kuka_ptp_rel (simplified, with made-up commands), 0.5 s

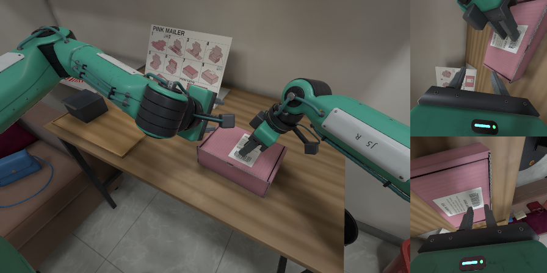R joints 93 37 -92 96 -69 71 -31, 595 -77 124, -9 43 -90, -99 3 12, 26. L joints 97 24 -90 123 41 -95 6, 576 19 214, 82 -3 -57, -57 1 -82, 59. Torso joints 519. Base. Camera 228 -169 523, 61 38 -70, 53 -85 0

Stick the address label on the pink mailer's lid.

R: PTP_REL {A1 2.80, A2 6.29, A3 2.46, A4 3.72, A5 2.95, A6 4.64, A7 -0.81}
R: GRIP(70.1)
L: PTP_REL {A1 -0.04, A2 0.03, A3 -0.03, A4 -0.03, A5 -0.04, A6 0.06, A7 -0.01}
